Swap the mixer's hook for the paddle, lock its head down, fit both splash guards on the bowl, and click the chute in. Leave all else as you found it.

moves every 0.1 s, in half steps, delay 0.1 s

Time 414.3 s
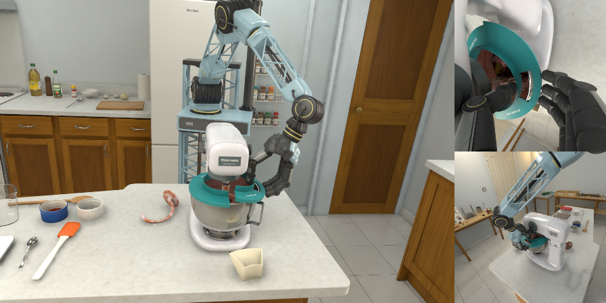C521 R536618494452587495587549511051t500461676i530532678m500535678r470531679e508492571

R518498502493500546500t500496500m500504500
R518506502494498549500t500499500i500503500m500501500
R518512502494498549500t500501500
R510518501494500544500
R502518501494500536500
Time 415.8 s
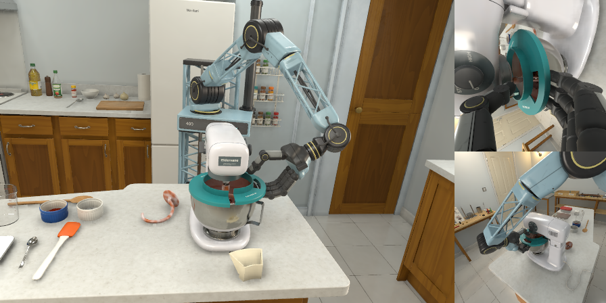C521 R533615493416553490553585507056t500459676i530538678m500538678r470538679e531506569

R512510502
R522502503
R522488503
R516478503
R506476502
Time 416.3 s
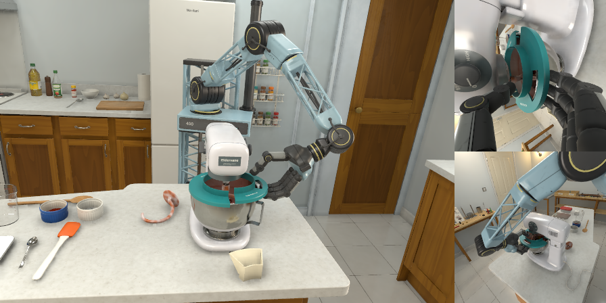C521 R537614494416553490553585507056t500459676i530539678m500538678r470538679e533507569

R496482499
R488492498
R485498499
R485502499
R488500498
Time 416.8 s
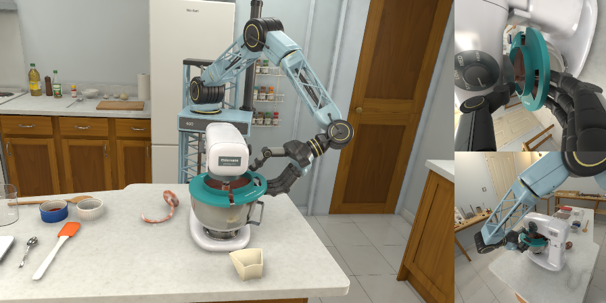C521 R535612494416553490553585507056t500459676i530539678m500538678r470538679e532505570

hold
hold
hold
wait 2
R504500501
R512498502
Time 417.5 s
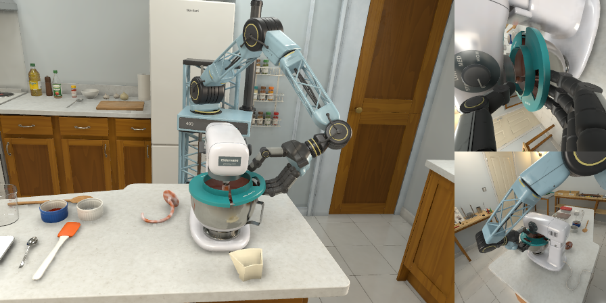C521 R534612493416553490553585507056t500459676i530539678m500538678r470538679e532505570

R520498503
R522496503
R520498503
R516498503
hold
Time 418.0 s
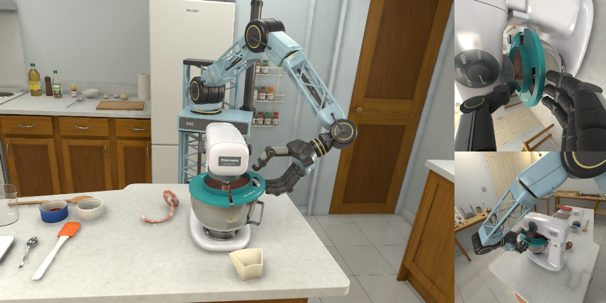C521 R539612494416553490553585507056t500459676i530539678m500538678r470538679e534507570

hold
hold
hold
hold
hold
R500500500
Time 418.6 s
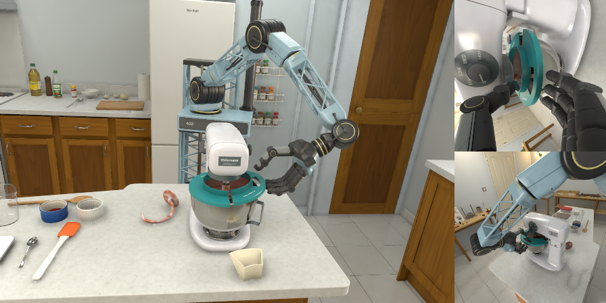C521 R539612494416553490553585507056t500459676i530539678m500538678r470538679e534507570

hold
R500498500
R500492500
R502488501
R502488501
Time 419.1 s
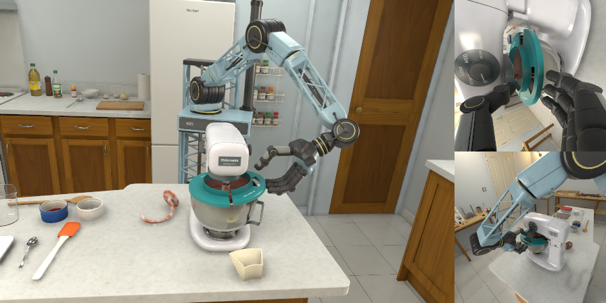C521 R540610494416553490553585507056t500459676i530539678m500538678r470538679e534506571

R502488501
R502488501
R498490499
R494494498
R490498499e491498497
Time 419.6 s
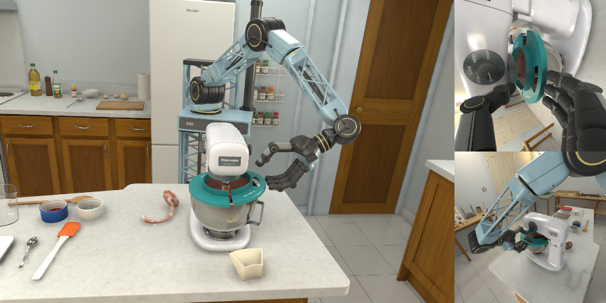C521 R540608494416553490553585507056t500459676i530539678m500538678r470538679e534505572

R487502500e491498497
R487504500e492498497
R488504498e494498498
R484504499499500502500e495498496
R482506498
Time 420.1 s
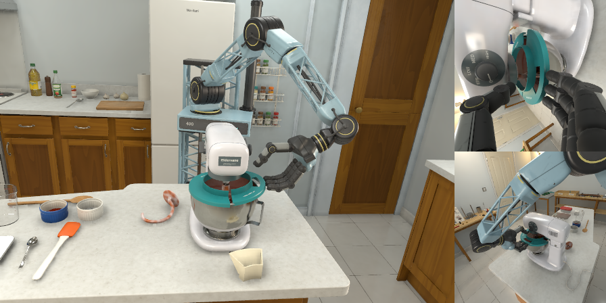C521 R538608494416554490554584507058t500459676i530539678m500540678r470538679e532504571

R498500499500500500500
R498498499m500497501
hold
Rm500498500
hold
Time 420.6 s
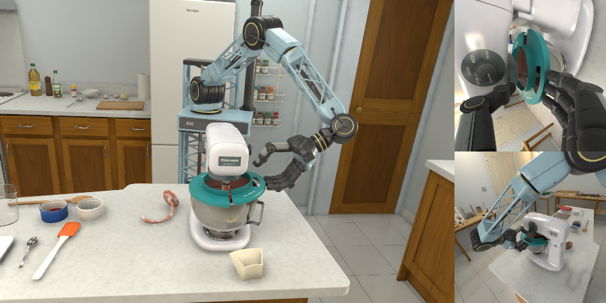C521 R538608494417554490554584507058t500459676i530539678m500540678r470538679e531504571

R499500502i500499500
hold
Ri500499500m500498500
hold
Rm500497500
Rm500498499
Rm500498499
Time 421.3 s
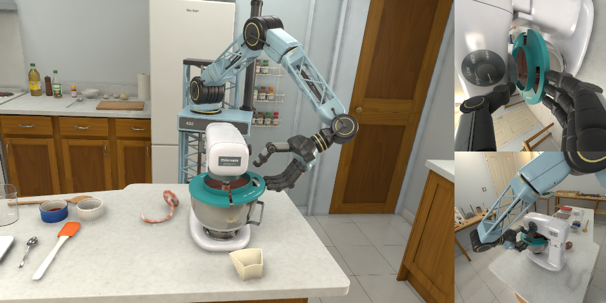C521 R538608494417554490554584507056t500459676i530539678m500539678r470538679e532504571

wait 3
R496500499
hold
hold
R498498499499500502500m500499501
hold
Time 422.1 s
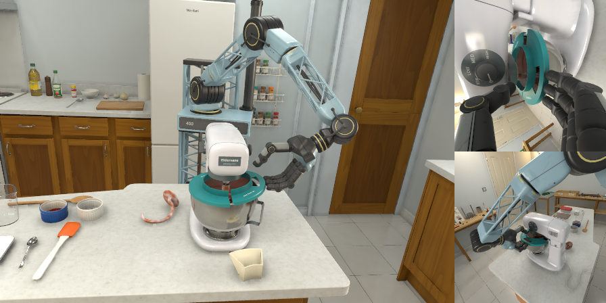C521 R538608494416554490553584507056t500459676i530539678m500538678r470538679e532504571

hold
Rm500499500
hold
hold
hold
hold
hold
Rm500498500
Rm500498500
Rm500498499
hold
hold
hold
Rm500497500
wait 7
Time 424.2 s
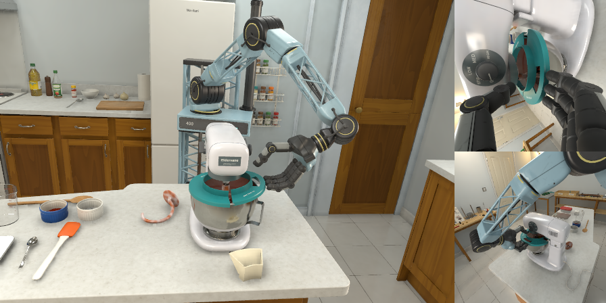C521 R538608494416554490553584507057t500459676i530539678m500539678r470538679e532504571

hold
hold
hold
hold
hold
Rm500497499
hold
hold
hold
hold
hold
Rm500497500
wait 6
Ri500501500
hold
hold
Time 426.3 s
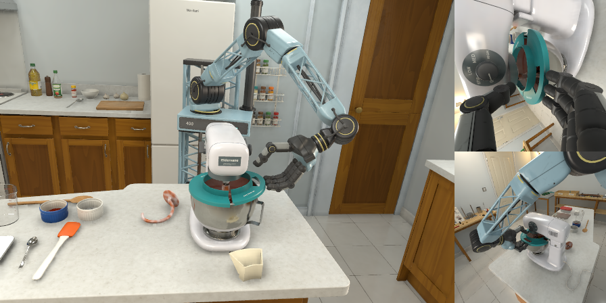C521 R538608494416554490553584507056t500459676i530539678m500538678r470538679e532504571

hold
R497500501
hold
Rm500498500
Ri500499500
R504496501
R508492501
R506484502m500499500
R500478500m500501500
